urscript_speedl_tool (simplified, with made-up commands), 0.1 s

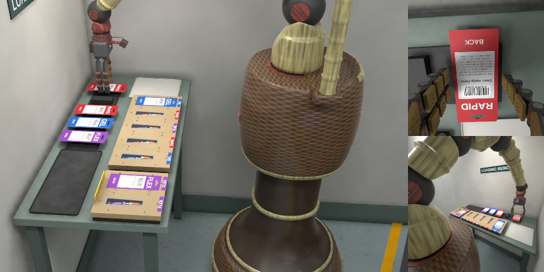R -347 828 1628, 1 100 -1, 6 0 100, 76. Camera 871, 2 54 84, 100 -3 0

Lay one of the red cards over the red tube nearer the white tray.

speedl(in_tool([0.001, 0.004, -0.003, 0.00, 0.00, 0.00]), a=5)
rq_move(109)
